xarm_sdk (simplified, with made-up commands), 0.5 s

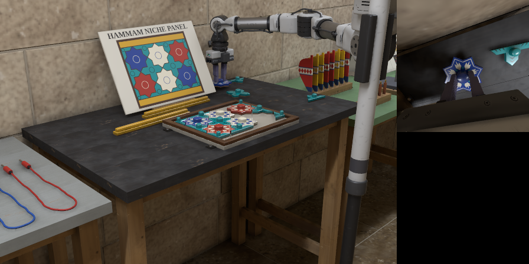R 904 101 39, 1 0 -100, 9 -100 0, 27. Base. Camera -694 1164 504, 81 -48 -34, -52 -85 -2
arm.set_servo_cartesian([904.4, 100.7, 39.3, -179.9, -0.5, 5.4])
arm.set_gripper_position(208)
base.move(0.0, 0.0, 0.0)

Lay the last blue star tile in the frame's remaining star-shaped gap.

arm.set_servo_cartesian([810.5, 101.5, 80.2, -179.9, -0.3, 4.6])
arm.set_gripper_position(186)
base.move(-0.1, 0.2, 0.0)
